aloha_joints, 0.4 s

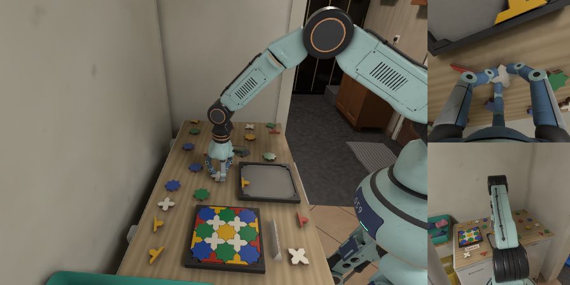R joints 14 48 87 2 41 -57, 551 -138 31, 0 0 -100, 75 66 0, 22, tips 0 -9 146, 20 11 147, -21 12 147. Torso joints 320. Base. Camera 513 549 591, 8 -85 -52, -100 -8 -1
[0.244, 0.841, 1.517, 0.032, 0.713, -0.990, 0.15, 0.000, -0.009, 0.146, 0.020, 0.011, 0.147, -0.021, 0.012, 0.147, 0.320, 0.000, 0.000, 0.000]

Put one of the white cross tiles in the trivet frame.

[0.252, 0.702, 1.693, 0.034, 0.675, -1.008, 0.05, 0.000, -0.006, 0.144, 0.013, 0.008, 0.144, -0.015, 0.009, 0.144, 0.320, 0.000, 0.000, 0.000]
